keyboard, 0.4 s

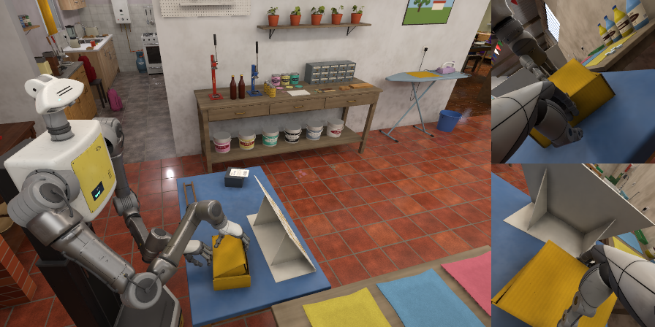R -64 917 787, -16 99 -2, 98 16 12, 104, tips 9 -10 133, 25 113 135, 7 113 135, -11 113 131. L -181 1004 759, 41 91 2, -91 41 -4, 23, tips 15 -30 134, 25 -71 135, 6 -68 135, -11 -71 132. Base. Camera 1821, 0 54 84, 100 0 0

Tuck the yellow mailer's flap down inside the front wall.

R> d2 f10 j4 x14 index 1 -4 0 middle 0 -2 0 L> z3 middle 0 -2 0
